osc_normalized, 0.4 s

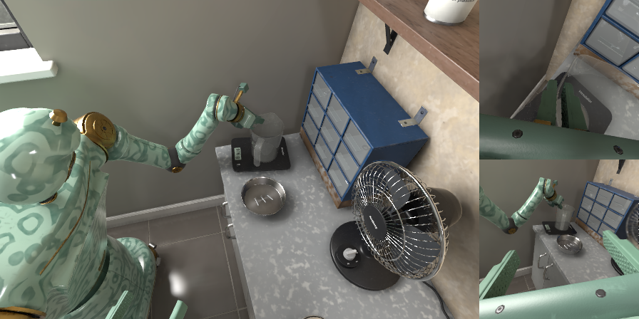R 437 -174 967, 28 94 -17, 89 -20 41, 110. L 647 463 786, 64 42 -64, 60 -79 8, 8. Camera 586 -260 1474, -1 62 -79, 100 1 0

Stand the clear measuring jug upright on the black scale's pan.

[0.000, 0.000, 0.000, 0.000, 0.000, 0.000, -1.00, -0.015, -0.015, 0.094, -0.002, 0.004, 0.005, 0.29]
